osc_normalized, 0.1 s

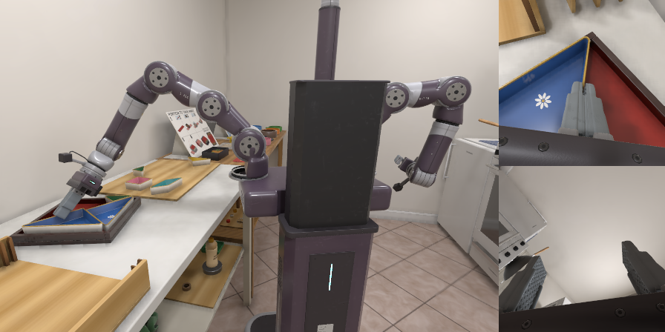R 192 -494 89, 88 -47 -8, 46 77 44, 94. L -39 725 52, -53 48 -70, 74 67 -10, 3. Base. Camera -769 286 382, 95 -12 -27, -12 -99 0

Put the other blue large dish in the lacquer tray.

[0.000, 0.000, 0.000, 0.000, 0.000, 0.000, -1.00, 0.002, -0.002, -0.014, 0.000, 0.000, 0.000, 1.00, 0.000, 0.000, 0.000]
